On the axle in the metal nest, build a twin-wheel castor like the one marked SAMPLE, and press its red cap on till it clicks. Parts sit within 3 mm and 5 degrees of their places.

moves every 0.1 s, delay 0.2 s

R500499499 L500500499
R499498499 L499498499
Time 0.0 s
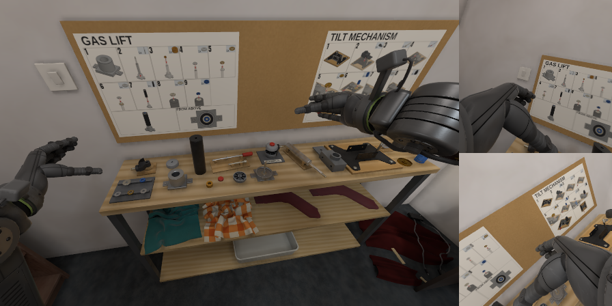C537 R540535347424533556561508579081t513490603i518589604m503590605r489590602l476588586e620550272 L416558330544536582572541444081t513510603i518411604m503411605r489410602l476412586e415621249

R499493499e500494501 L499494499e500494500
R499487498e500488500 L499487499e500488500
R500480498e500480499 L500481498e501481499
R500475498e500477501 L500475498e500476501
R500469499e499474503 L500469499e498472504
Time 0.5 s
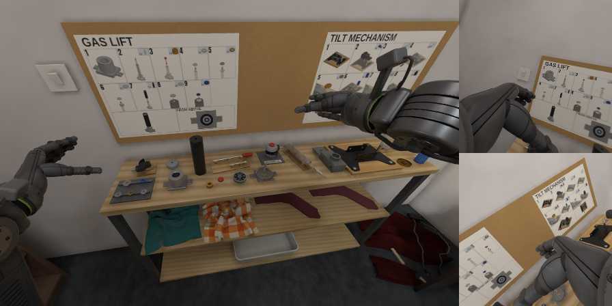C537 R540535347424533556561508579081t513490603i518589604m503590605r489590602l476588586e620548272 L416558330544536582572541444081t513510603i518411604m503411605r489410602l476412586e415620249

R499468499e499473504 L499468499e497470505
R499470499e499473502 L499471499e498472503
R499473499e500475501 L499473499e499474501
R500474498e500475500 L500473498e500475501
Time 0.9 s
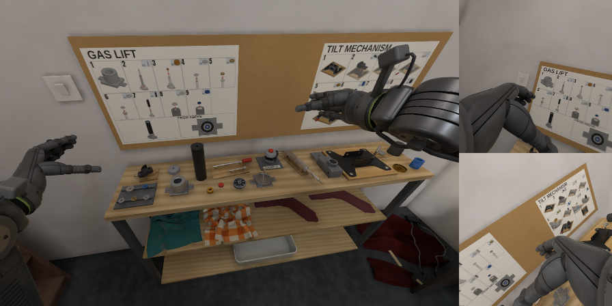C537 R540534347424533555561508579081t513490603i518589604m503590605r489590602l476588586e620549273 L416556331544536582572541444081t513510603i518411604m503411605r489410602l476412586e414620251

R500475498e500475500 L500475499e501475500
R500475499e500475500 L500475499e501475500
R500474499e500475501 L500474499e500475500
R500474499e500475501 L499474498e500474500
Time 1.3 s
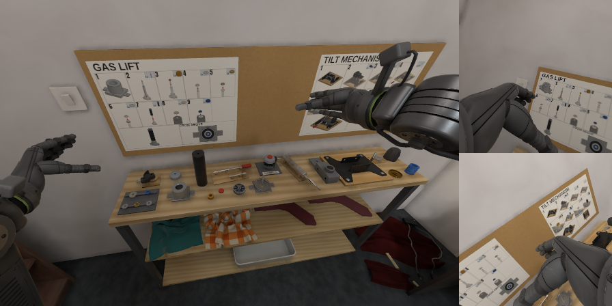C537 R540534347424533556561508579081t513490603i518589604m503590605r489590602l476588586e620548273 L416556330544536582572541444081t513510603i518411604m503411605r489410602l476412586e414619251

R499474499e500475501 L499474498e500475500
R499474498e500475501 L499475498e500475500
R499475498e500475500 L500475499e500476500
R500476498e500476499 L500476499e501476499
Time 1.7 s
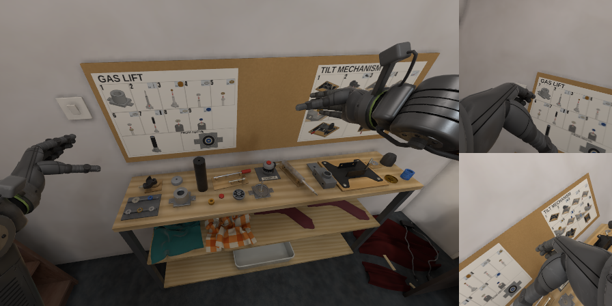C537 R540534347424533556561508579081t513490603i518589604m503590605r489590602l476588586e620548273 L416556330544536582572541444081t513510603i518411604m503411605r489410602l476412586e414619251

R500475499e500475500 L500475499e501475499
R500473499e500474501 L499474499e500474500
R499474499e500474500 L499474499e500475499
R499478498e501475498 L499478499e502477496
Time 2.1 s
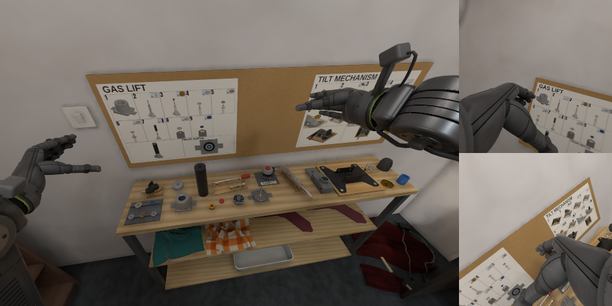C537 R540534347424533556561508579081t513490603i518589604m503590605r489590602l476588586e620548273 L416556330544536582572541444081t513510603i518411604m503411605r489410602l476412586e414619251

R499484498e501479497 L500484498e504482494
hold
hold
R500498499
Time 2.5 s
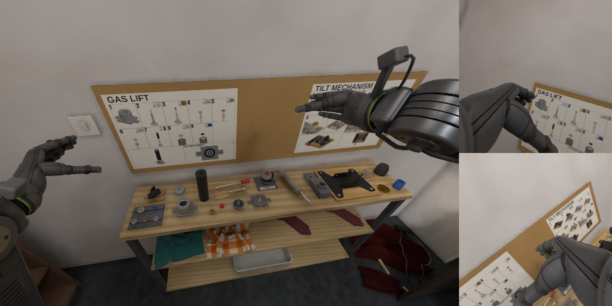C537 R540535347424533556561508579081t513490603i518589604m503590605r489590602l476588586e620549272 L416557330544536582572541444081t513510603i518411604m503411605r489410602l476412586e415621250

hold
hold
hold
hold
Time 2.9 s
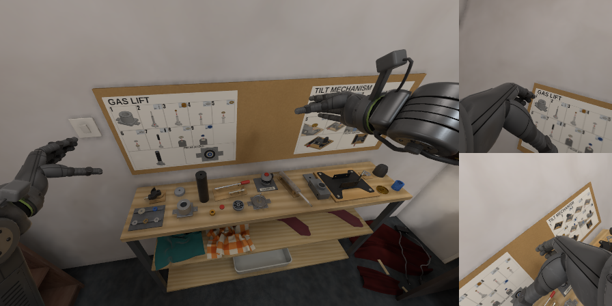C537 R540535347424533556561508579081t513490603i518589604m503590605r489590602l476588586e620550272 L416558330544536582572541444081t513510603i518411604m503411605r489410602l476412586e415621249

R498499498
R495500497498498502500 L499499499
R489501496496495506500
R483500493493492510500
R476500490490489515500
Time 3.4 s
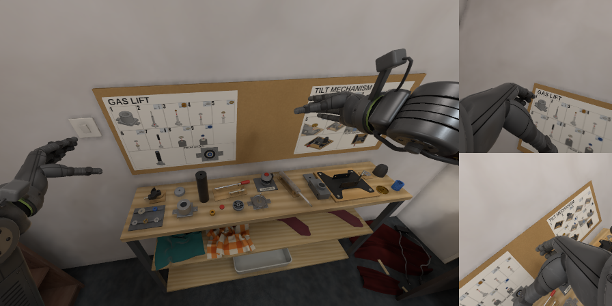C537 R539535347422532554560510580081t513490603i518589604m503590605r489590602l476588586e620549272 L416558330544536582572541444081t513510603i518411604m503411605r489410602l476412586e415621249

R471498486487486519500
R466495482483483524500
R463490478480481529500e497504511
R462483475476479534500e495507512 Le499501501
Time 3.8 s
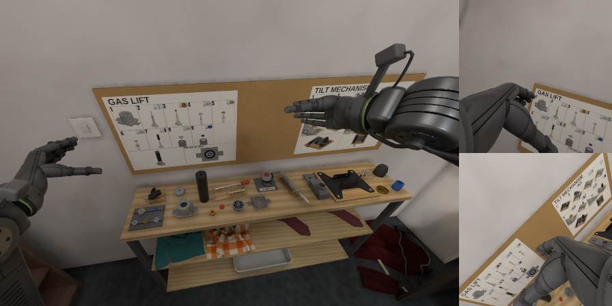C537 R530535343411522539544531584081t513490603i518589604m503590605r489590602l476588586e619550274 L416558330544536582572541444081t513510603i518411604m503411605r489410602l476412586e415621249

R465474473473479540500e496509513
R469463472469478545500e495510512 Le499500500
R478453474465478549500e495512512 Le499500499
R489444479461478553500e494514512
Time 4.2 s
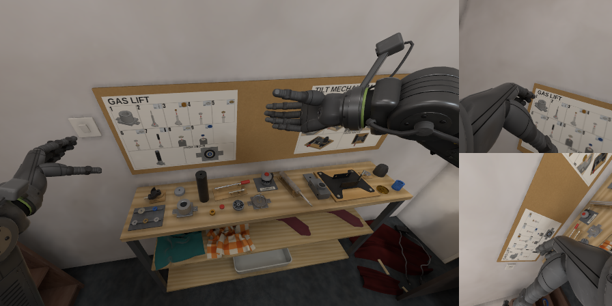C537 R517527334402488514503566575081t513490603i518589604m503590605r489590602l476588586e618551278 L416557330544536582572541444081t513510603i518411604m503411605r489410602l476412586e415621249

R504437489457480557500e494518512 Le502499499
R520435502452481560500
R537438517448482563500
R552448532445483564500
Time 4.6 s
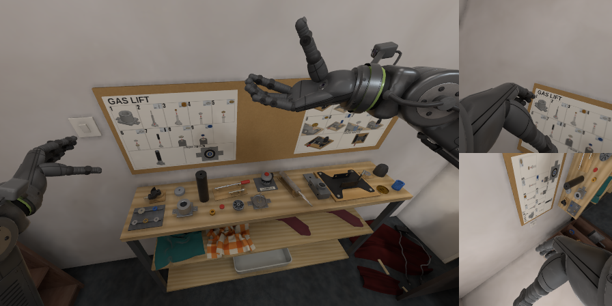C537 R514506328425434510440573531081t513490603i518589604m503590605r489590602l476588586e616555282 L416558330544536582572541444081t513510603i518411604m503411605r489410602l476412586e415621249

R565463546442485564500
R574484557439486564500e494530501
R578508563437486564500
R576533565436487562500e494533496
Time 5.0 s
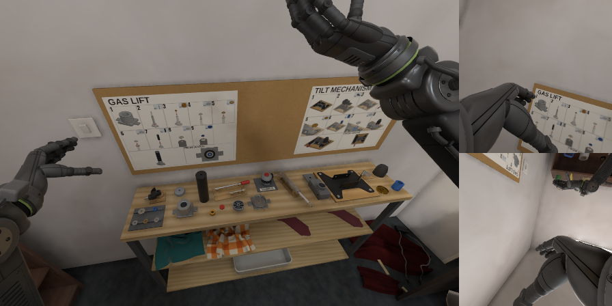C537 R535488341481419556402511482081t513490603i518589604m503590605r489590602l476588586e614564285 L416558330544536582572541444081t513510603i518411604m503411605r489410602l476412586e415621249

R570554560436487560500e494533493
R561570549436486557500e495533489
R549581535438485554500e495531487
R537586519440485551500e495529485
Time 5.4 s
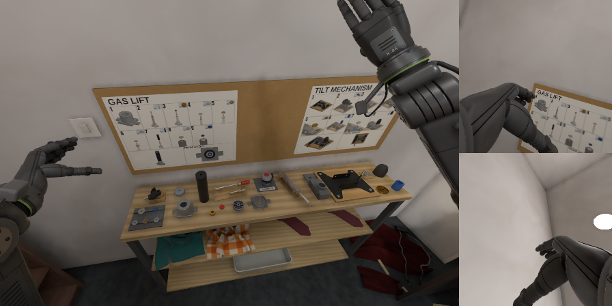C537 R565506367506491599436423497081t513490603i518589604m503590605r489590602l476588586e612577282 L416558330544536582572541444081t513510603i518411604m503411605r489410602l476412586e415621249

R526586504442485547500e496527482
R519605496442487537500e494531478
R516646495443493513500e488539473
R512676492449495487500e483544470
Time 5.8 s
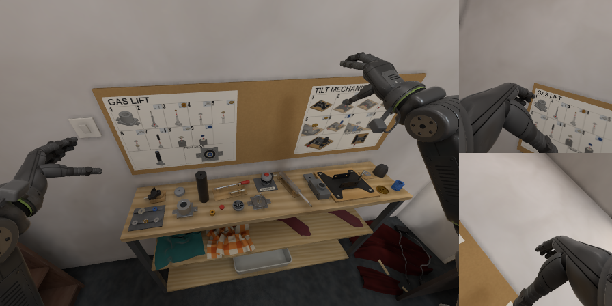C537 R574535372479549585478413544081t513490603i518589604m503590605r489590602l476588586e611585277 L416558330544536582572541444081t513510603i518411604m503411605r489410602l476412586e415621249

R508675485460492469500e481540471
R503651477471488463500e482532476
R500622474479486463500e484525481
R498597473484485467500e486519485
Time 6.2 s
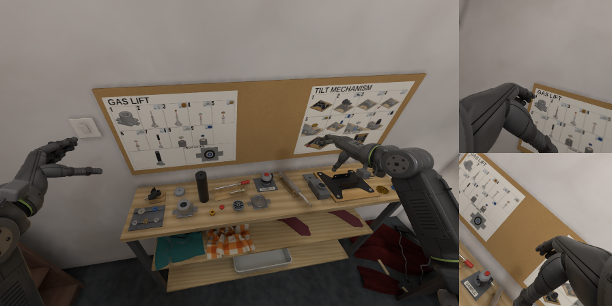C537 R579601366489591539460460582081t513490603i518589604m503590605r489590602l476588586e603603265 L416558330544536582572541444081t513510603i518411604m503411605r489410602l476412586e415621249

R498575475487486473500e488515488
R497557478490488479500e491511491
R497540483493490485500e493508494
R498523489496494491500e496505496
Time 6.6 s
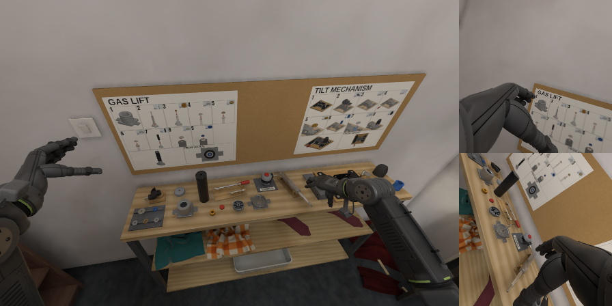C537 R580630358514596524439489579081t513490603i518589604m503590605r489590602l476588586e600608260 L416558330544536582572541444081t513510603i518411604m503411605r489410602l476412586e415621249

R499510494498497496500e498502499
hold
hold
hold
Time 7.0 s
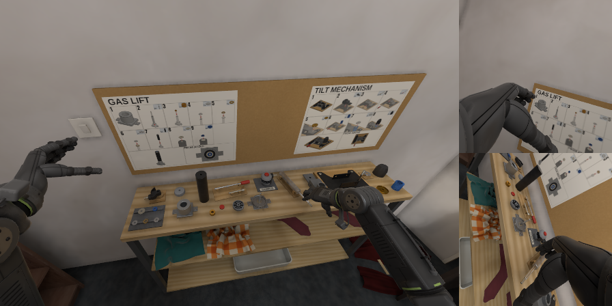C537 R579638355523595521433500574081t513490603i518589604m503590605r489590602l476588586e598610258 L416558330544536582572541444081t513510603i518411604m503411605r489410602l476412586e415621249

hold
hold
hold
R499498498
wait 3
R500499499
B503505499
B508513498
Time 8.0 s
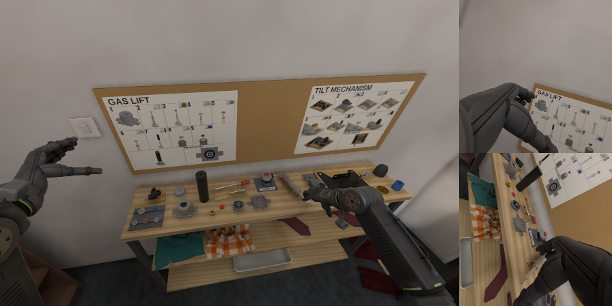C537 R579638354523595521433500574081t513490603i518589604m503590605r489590602l476588586e598610258 L416558330544536582572541444081t513510603i518411604m503411605r489410602l476412586e415621249

B514522497
B520531496
B525539495
B528545494
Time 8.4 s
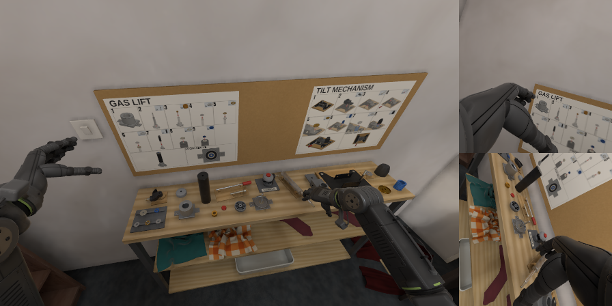C537 R578638355523595521433500574081t513490603i518589604m503590605r489590602l476588586e594610260 L415557331544536582572541444081t513510603i518411604m503411605r489410602l476412586e411621251

B531550494
B534554493
B536556493
B536556493
